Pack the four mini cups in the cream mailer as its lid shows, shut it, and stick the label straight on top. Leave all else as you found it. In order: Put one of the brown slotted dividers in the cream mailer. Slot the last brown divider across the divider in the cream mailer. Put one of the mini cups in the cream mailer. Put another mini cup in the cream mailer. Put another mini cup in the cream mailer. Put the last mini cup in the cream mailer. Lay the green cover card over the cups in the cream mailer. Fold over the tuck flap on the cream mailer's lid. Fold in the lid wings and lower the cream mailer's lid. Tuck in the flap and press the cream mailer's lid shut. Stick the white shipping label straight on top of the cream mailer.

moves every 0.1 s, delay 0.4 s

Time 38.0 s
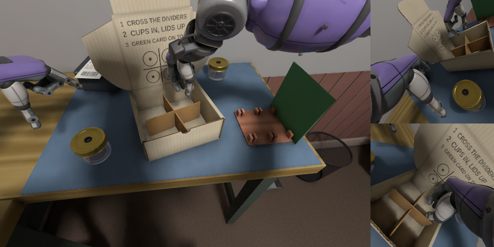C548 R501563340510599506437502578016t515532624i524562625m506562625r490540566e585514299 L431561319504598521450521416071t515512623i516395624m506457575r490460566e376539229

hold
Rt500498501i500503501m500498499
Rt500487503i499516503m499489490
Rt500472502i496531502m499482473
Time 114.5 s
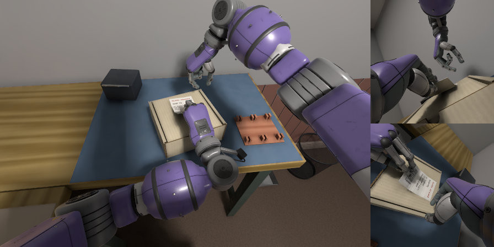C548 R516587374523597511404524488013t515527624i515566625m507543574r490540566e559548311 L504592345468550580518587454000t515460623i525452625m507449625r490457556e452593270

L502500501500496500500
L502500500500496500500i495511495m497509495
L501500500500497500500
hold
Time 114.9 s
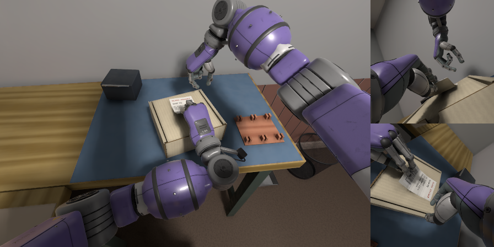C548 R516587374523597511404524489013t515527624i515566625m507543574r490540566e560548311 L504592345467550580519587454000t515461623i525452625m508449625r490457556e453593270

hold
R488503498 L501500500e501497503
R477507495 L501500500500499500500e502495506
R470509493 L501499501500498500500e503494507
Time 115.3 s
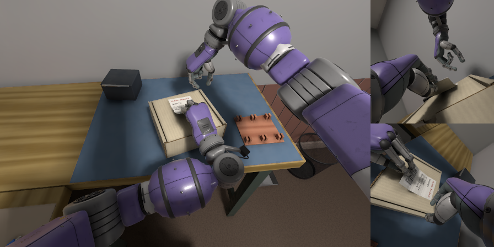C548 R516587374523597511404524489013t515527624i515566625m507543574r490540566e560548311 L505592345463550578521587455000t515461623i526452625m507449625r490457556e456593270

R472509494 L501501501500498500500e503495506
R475508495
R480510496
R488512497
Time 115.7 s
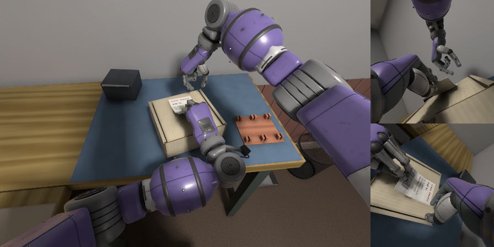C548 R510589373523597511404524489013t515527624i515566625m507543574r490540566e557549311 L505592345462550578522587455000t515461623i526452625m507449625r490457556e457592271

R495513498
R500512500
R501510500
R500506500
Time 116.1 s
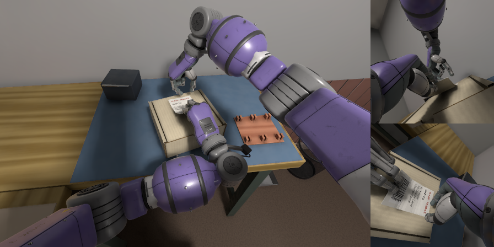C548 R500593371523597511404524489013t515527624i515566625m507543574r490540566e551551311 L505592346461550578522587456000t515461623i526452625m507449625r490457556e458591273

hold
Ri500503500 L500500500
hold
Ri499504501 Lt503486495i495510496m498507496
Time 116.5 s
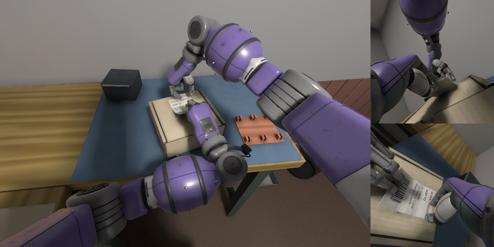C548 R500597371522597512404524489013t515527624i515565625m507543574r490540566e551553311 L505592346461550578522587456000t516461623i526452625m507449625r490457556e457591273

Ri499504501 Lt501495499i498503499m499502499
Ri499505501 Lt500501500i500499500m501500500
R501502499i499505501 L500500500t500501500i501498500m501499500
R502502496i499506501 Lt500501499i501497500m501498500
R503502494i499506502 L500501500t500501499i502494501m500497500
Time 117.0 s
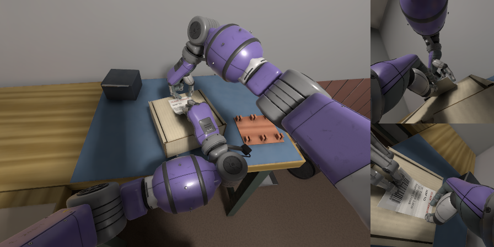C548 R500597371522597512403524489013t515527624i515564624m507543574r490540566e551553311 L505592346461550578522587455000t516461624i526451625m507449625r490457556e458591273

R503503494 Lt500505500i501491500m500492500r500501501
R503503494i500505501 Lt500509500i500483499m500490500r500501505
R503504494i500505501 L500500500t500509501i500488500m499493500r500503506
R503504496 Lt500507500i499494500r500502507
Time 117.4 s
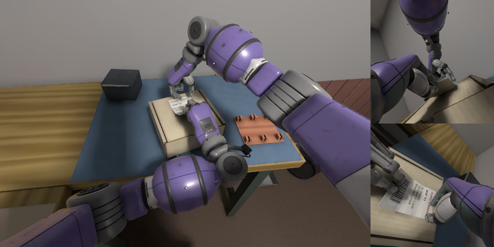C548 R500597370522597512403524489013t515527624i515566625m507543574r490540566e552554310 L505592346461550578522587455000t515464624i525452625m507448625r490457556e458591272

Ri500503500 L501500499t500505500i498500500r500501505
L502501495t500503500
L504501491t500501500i499500500
L506500487t499499500r500500501
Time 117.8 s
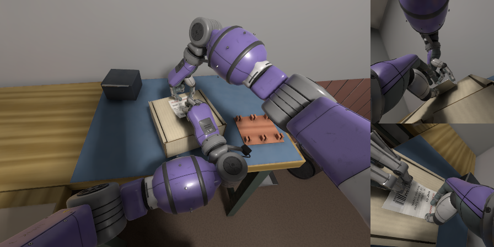C548 R501597368522597512403523489014t515526624i515568626m507543574r490540566e555555310 L505593346461550578522587455020t515473624i526437625m507438625r490459561e458591272

R502504499i500503501 L508498484t498498500
L509498481
Ri499505502 L508499481t498498500
Ri499506502 L508499476t499498500
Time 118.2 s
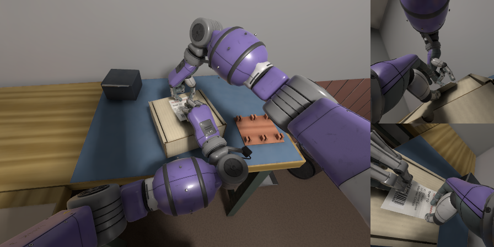C548 R501597368522597511403523489014t515526624i515566625m507543574r490540566e555555309 L506593344461550577522587456023t517476624i524438625m506438625r490460565e458592271

L509500470
L509505469498501499500t500499500e506513480
L508511473497501499500t500499500
Ri499507501 L506520481495503498500
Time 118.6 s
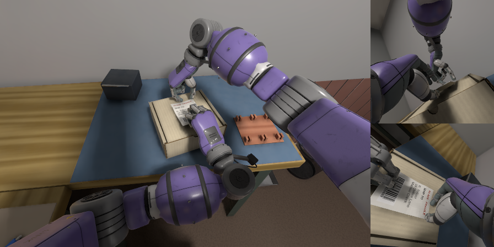C548 R501597368522597511403523489013t515526624i516565625m507543574r490540566e555555310 L509593337461550578522587456021t514474624i524437625m506438625r490460566e460594269

R501503501 L505528487494504497500
Ri498507501 L502530494493505497500t500499500
R501502500i498508501 L499528500493505497500t501498500
R503502494 L497518506495503498500t501497500
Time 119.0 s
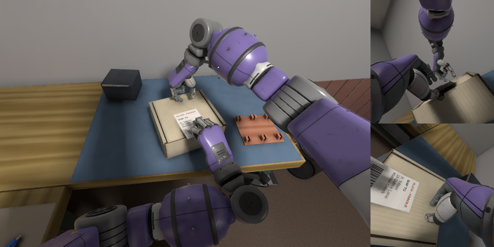C548 R501597368522597511403523489013t515526624i516565625m507543574r490540566e555555310 L512595326463552577523585453019t514472624i524437625m506438625r490460566e461597263

R505503488 L496512509
R507503484 Lt500499500
R508504482 L499501502
R508504482i500503500 Lm500498501
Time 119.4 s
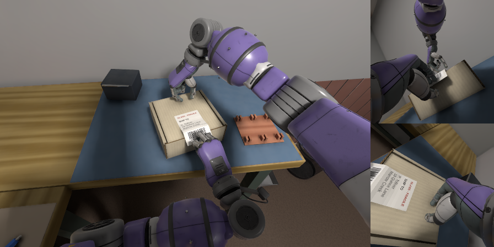C548 R501597368522597512404524489014t515526624i515566626m507543574r490540566e556556310 L513607322471561574523579444018t515470624i524437625m506437625r490460566e458601257

R508504482i500502500 Lm500498501
R508504483i500501500
R508504483 Lm500497501
R508504482i500499500e517504493
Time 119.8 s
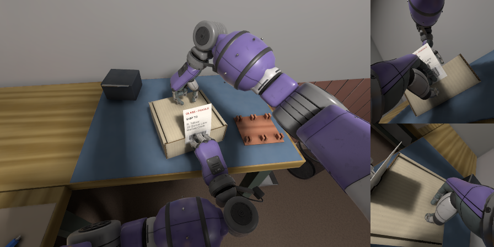C548 R503597362522597512403523489016t515526624i514570626m507543574r490540566e561559308 L512609324471562573523579443015t515469624i524437625m506439625r490460566e458600257

R508504482
R508504483i500499500
R508503483 Lm500496501
R508503483i500499500
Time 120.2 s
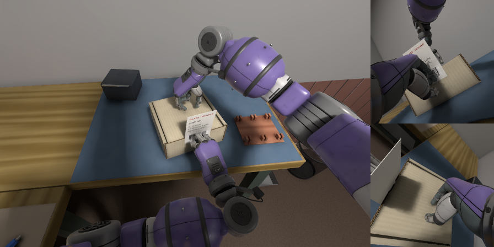C548 R506597355522597512403523489016t515526624i514570626m507543574r490540566e569562304 L512609324471561573523579443015t515469624i524437625m506439625r490460566e458600257

R508503484
R505503489i501500500
Lm500496501
hold
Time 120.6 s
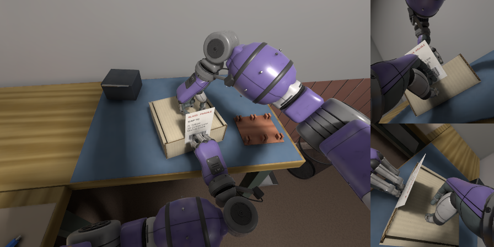C548 R509597348522597512403524489014t515526624i515568625m507543574r490540566e575564301 L512609324471561573523579443016t515469624i524437625m506439625r490460566e458600257

hold
R500495500498507501500t500504500i500497500 Lm500495502
R500488501496514503500t500505499m500500499r500500499
R500482502496518505500t501512497i501489497m500500497r500500497
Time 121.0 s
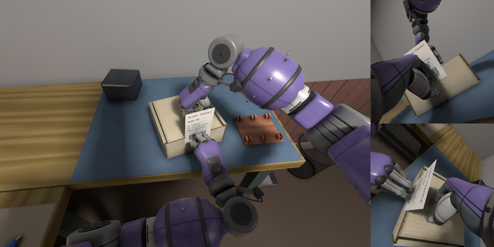C548 R511598344522597512403524489014t515526624i515566625m507543574r490540566e577564300 L512609324471561573523579443016t515469624i524437625m506439625r490460566e458600257

R500482502496518505500t502518494i503482494m500500497
R499483501496518505500t500496501i500503501m499500501r500500501
R499483501496518505500t500498501i500501501m499500501r500500501
R500484501496518505500t499491503i498509503m500500502r500500502
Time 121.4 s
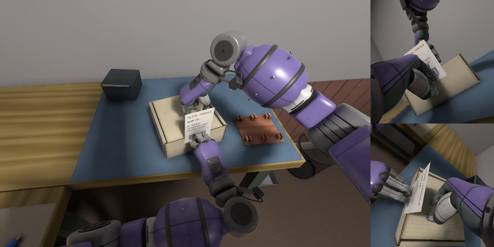C548 R510594344520598505402520503005t515533623i516561624m507543573r490540565e578564300 L512609324471561573523579443016t515469624i524437625m506437626r490460566e458600257

R500483502496518505500
R500483502495518505500m500500501
R500483501496518505500
R500484500496518505500
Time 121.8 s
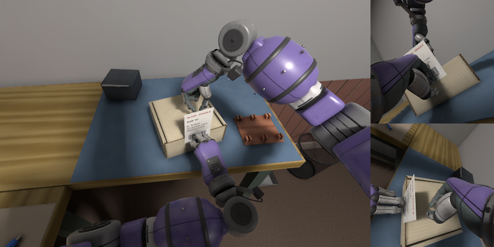C548 R510587344513599495405514527002t516534623i516559624m506543573r490540565e580563299 L512609324471561573523579443016t515469624i524437625m506437626r490460566e458600257

R500485500496518505500 Lm501497501
R500486498496517505500
R501486496496517505500
R501488493496518505500
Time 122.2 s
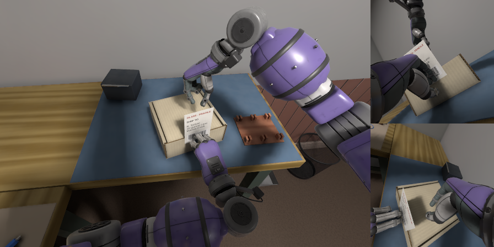C548 R510580344504599488413510548008t515531624i515563625m506543574r490540566e581563299 L512609324471561573523579443016t515469624i524437625m506437626r490460566e458600257

R502490491496518505500
R502492488495518505500 Lm500497500
R503493486495518505500
R503495484496517505500
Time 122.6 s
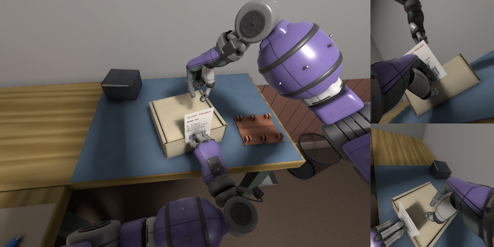C548 R509574343492598482429507570008t515530624i515563625m506543574r490540566e583562298 L512609324471561573523579443016t515469624i524437625m507437626r490460566e458600257

R504496483496517505500 Lm500497501
R503499484496516505500
R502503487497513504500
R501509491498508502500
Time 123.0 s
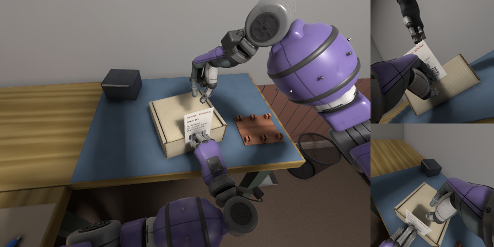C548 R510571338482596480446507584008t515530624i515563625m506543574r490540566e586563296 L512609324471561573523579443016t515469624i524437625m506438625r490460566e458600257

R501513495
R501517497
R501517499 Lm500497502
R500512499
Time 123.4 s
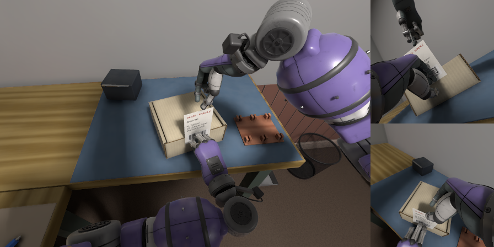C548 R511571331471594481464508593008t515530624i515563625m506543574r490540566e590566291 L512609324471561573523579443016t515469624i524437625m506437625r490460566e458600257

R500505500
hold
Rt500502500i500498500
Rt500504500i500496500 Lm500498500
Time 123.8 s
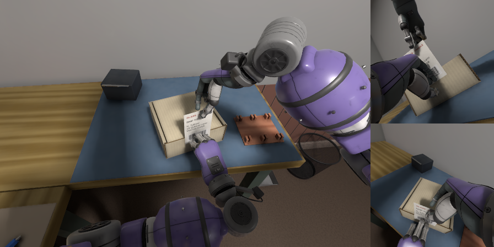C548 R511577330471594480464509593008t515530624i515563625m506543574r490540566e592569288 L512609324471561573523579443016t515469624i524437625m506437626r490460566e458600257

Rt500504500i500495500
Rt500504500i501495500
Rt500503500i501495500
Rt500503500i501495500
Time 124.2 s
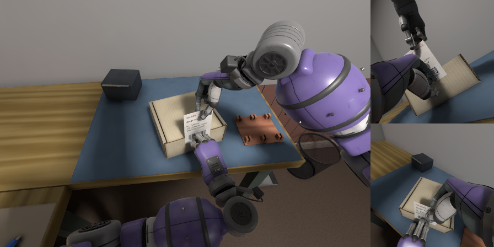C548 R511578330471594480464508593005t515532624i516561625m506543574r490540566e592569288 L512609324471561573523579443016t515469624i524437625m506437626r490460566e458600257

Rt500503500i500495500
Rt500504500i500496500
Rt500504500 L500500501
Rt500502500
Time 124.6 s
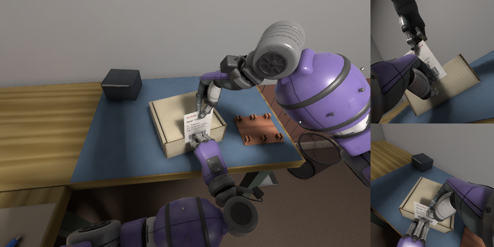C548 R511578330471594480464508593000t515536624i517555626m506543574r490540566e592569288 L512609324471561573523579443016t515469624i524437625m506438625r490460566e458600257

Rt501506498i502490497m500500499r500500499
Rt501514494i503483493m500500497r500500497
Rt502521491i504477490
Ri504479490m500500497r500500497 Lm501497501
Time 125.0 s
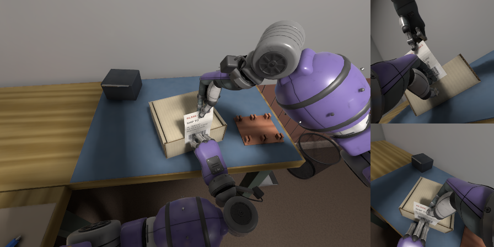C548 R511578330471594480464508593000t515539625i516553626m506543574r490540566e592569288 L512609324471561573523579443016t515469624i524437625m506438625r490460566e458600257

Ri504479490m500500497r500500497
Rm500500497r500500497
Ri504480491m500500497r500500497
Rm500500497r500501497 L500500500t500503500i500497500m500494501
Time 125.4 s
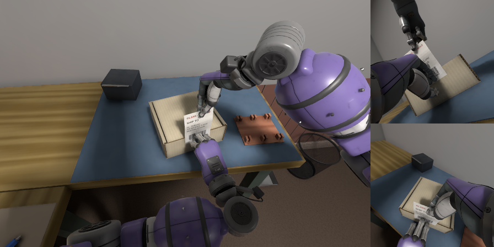C548 R511578330471594480464508593000t516540624i517550625m506544571r490540563e592569288 L512609324471561573523579443016t515469624i524437625m506438625r490460566e458600257

Rm500500497 L501500495t500506500i500494500m500490500
L499499489m500490500e499507485
Rt502521491m500501497r500501498 L487493486500501500500m500493500e489511476
L473485486m500501500e475510478
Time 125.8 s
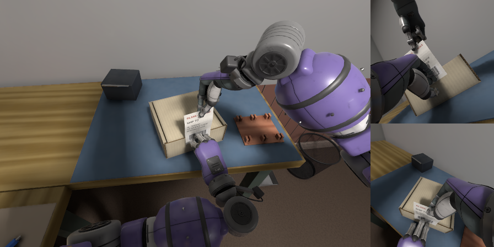C548 R511578330471594480464508593000t515540624i517549625m506544567r490541559e592569288 L512609324471561573523579443018t515470624i524437625m507437625r490460566e458600257

L464480488m500504500
L464481491
L471488501
L480496510
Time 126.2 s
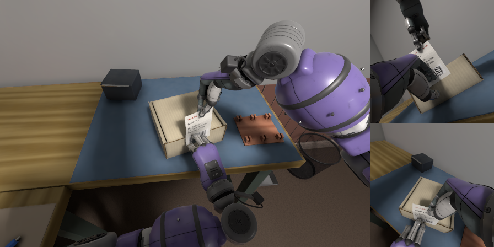C548 R511577330471594480464508593000t515540624i517549625m506545563r490542556e592569288 L507606319471562573522579443030t515475624i524432625m507428625r490460566e453604250

L488502514
R501500499 L493507512
R503501492 L497510507
R505501485 L499510503
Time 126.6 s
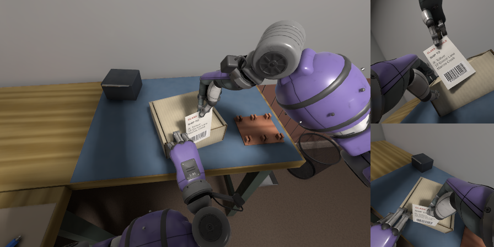C548 R511577330471594480464508593000t515540624i517549625m506545563r490542556e592569288 L495600319472562574522579443028t515475624i524432625m507431625r490460566e442603249

R506499483
R506497486 L501502499
R504494490
R503492493
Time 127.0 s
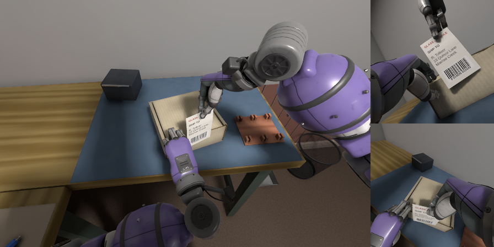C548 R512578327471594480464508593000t515540624i517549625m506545563r490542556e594569286 L493604322471561574522579443028t515475624i524432625m507431625r490460566e441603249

R502490495
R501489497
R500486499 Lm499501500
R499484502
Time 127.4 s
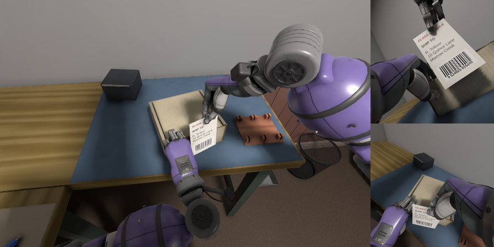C548 R514575323471594481464508593000t515540624i517549625m506545563r490542556e596568284 L494604322471561574522579443029t515475624i524431625m507431626r490460566e441603249

R499483503
R499483504 Lm500502499
R499488503
Rt504521491i504481491r499501500
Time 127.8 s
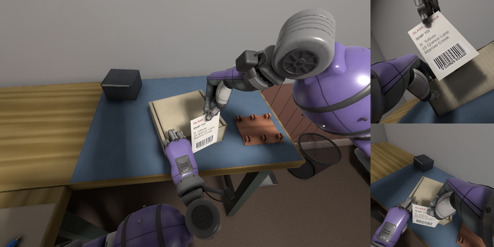C548 R514570322471594481464508593000t515540624i517549625m506545563r490542556e595566287 L494604322471561574522579443029t515475624i524431625m506431626r490460566e441603249

hold
hold
R495503513493503497500 L497488496e496498503
R490506526487505494500 L494476493499501500500t500497500i500502500m500501500e493497504
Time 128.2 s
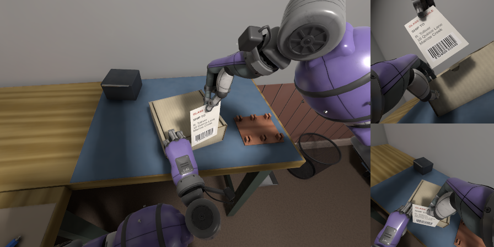C548 R514565323471594480464509593000t515540624i517549625m506545563r490542556e594564290 L494604322471561574522579443028t515475624i524431625m506431625r490460566e441603249

R486508534484506493500e470485528 L491470494494504503500t500495500i500504500m500499500e488495506
R486509533484506493500e475478525 L490474497489508506500t500495500i500504500
R487508532484507493500e477472524 L492479501487511507500t500495500i500504500
R489508532485507493500e474475522 L494487504487511507500i500504500
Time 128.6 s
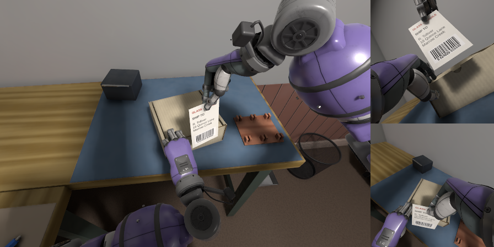C548 R513566326473593475467515593000t515540624i517550625m506545563r489543556e592563292 L493601321471561574522579443028t515475624i524431625m506433625r490460566e440603249

R489511531488506494500e473484517 L495491506487511508500t500496499i500502500m500503500
R490513528492503496500 L496493507487511508500t500499500i500501500m500501500
R491515524496502498500 L496495508487511507500i500501500m500504500
R492516523498501499500 L496496508486511507500m500504500
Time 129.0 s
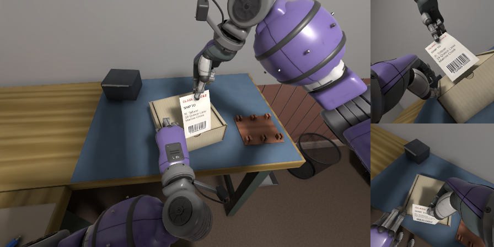C548 R507570340480586454479542588000t515540624i517550625m506545563r489543556e578553305 L489592320475571566507569428019t515468624i524437625m506431625r490460566e434600253

R492517521 L497496508487511507500m500504500
R492517520500500500500 L498496509487511507500t500498500i500501500m501500500
R493518518500500500500 L499497510486511507500t501491497i499504499m500503499r500500498
R494518517 L501497511486511508500t500501500i500501500m500502500r499500500
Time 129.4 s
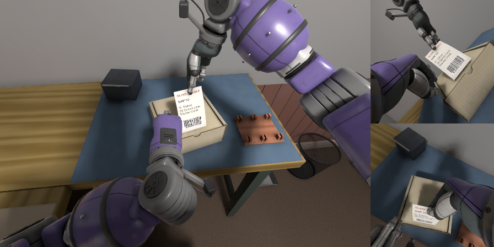C548 R503576351481582447484551584000t515540624i517550625m506545563r489543556e568551309 L488590323476580555487554417015t515467624i524439625m506436625r490460566e429596259

R494518515 L504499512486511508500i500499501r500500501
R495518513 L507500515486512507500i501498501r500500501
R496517511 L512502518487511507500
R497516509 L516503521487511507500e513483525
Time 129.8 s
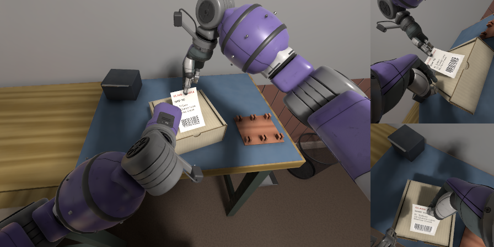C548 R500583358482582446484552584000t515540624i517550625m506545563r489543556e562551310 L487589326475587543469535412007t516462623i523441625m506439625r490460565e428591266

R497516508 L519504522487511507500e516480527
R497514507 L520505522487511507500e515477527
R498509504 L520506522487511507500e515473527
R499503502 L518505522487511506500e516475524
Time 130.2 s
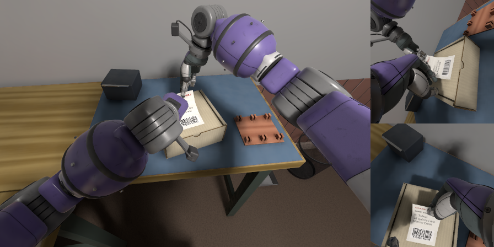C548 R499589363482582446484552584000t515540624i517550625m506545563r489543556e558552310 L491589332472590532454516413013t515467624i524439626m506439625r490460566e431587272

L511503514492507504500e512485513
hold
L500499500
hold
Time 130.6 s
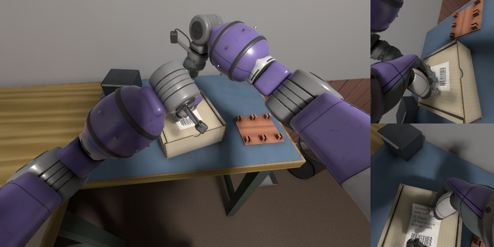C548 R498594365482582446484551584000t515540624i517550625m506545563r489543556e555552310 L499592341465592518439492421013t515467624i524439626m506439625r490460566e439575286

L500501501
L499507505
L498513508
L498514507
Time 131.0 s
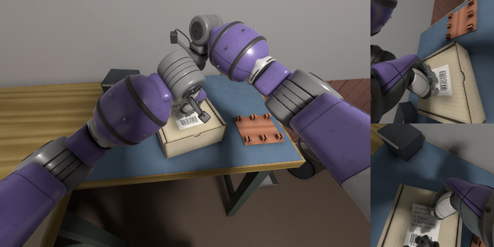C548 R498594365482582446484551584000t515540624i517550625m506545563r489543556e555553311 L500592343464592516437489423013t515467624i524439626m506439625r490460566e440573287

L499511503
L500509500
L500508500
hold
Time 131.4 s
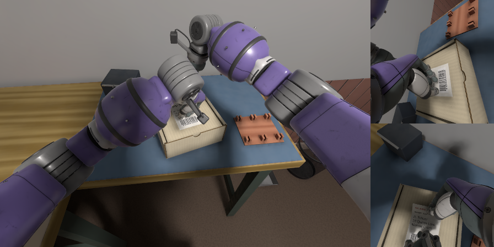C548 R498594365482582446484551584000t515540624i517550625m506545563r489543556e555553310 L500596345464592516437489423013t515467624i524439626m506439625r490460566e440574286

L499505499499500500500
Li500498500
Li500497500
Rt503515494i503485493
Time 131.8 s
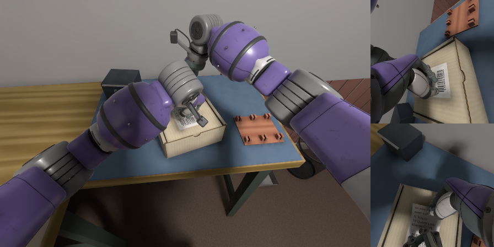C548 R498594365482582446484551584000t515540624i517550625m506545563r489543556e555553311 L500598346465592517437490423012t515467624i523441625m506439625r490460566e440575286

Rt501505498i501495498 Li501497501
Rt500499500i500501500
Rt500498500 Li502497502
Rt500498500i500501500
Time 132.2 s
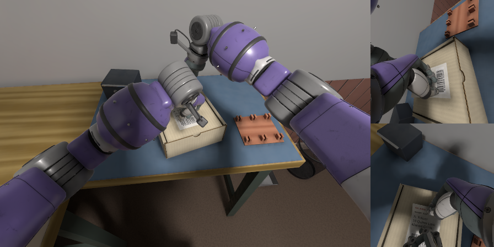C548 R498594365482582446484551584000t515540624i517550625m506545563r489543556e555553311 L500598345465592517437490423013t515467624i523440624m506439625r490460566e440576286

Rt500497500i500502500
Rt500494500i499507500m500500502r500499501 L499505499i501496501
Rt500492501i498512500m500498504r500499505
Rt500495500i498513499m500499507r501497506 Li501495501
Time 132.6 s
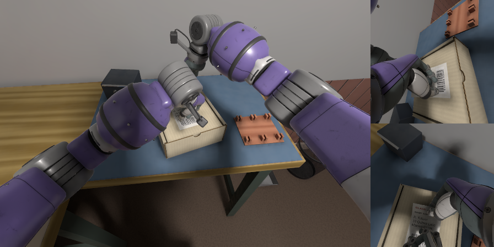C548 R498594365482582446484551584000t515538624i517552625m506545563r489543556e555553311 L500598345465592517437491423013t515467624i523441625m506439625r490460566e440575286

Rt500498500i498511499m500500504r501498506
Rm500500502r500499505
Ri499506501m500500502 Li502496502
Ri499504501r500500502
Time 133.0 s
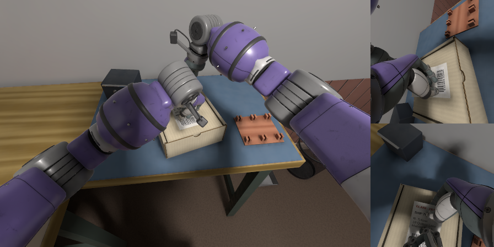C548 R498594365482582446484552584006t515531624i516560625m506543568r490541561e555553311 L500598346465592517437491423013t515468624i523440625m506439625r490460566e440576286

Ri500499501m500500502
Ri501495501m500500502
Ri501494500m500500502 Li502495501
R500500501m500500502
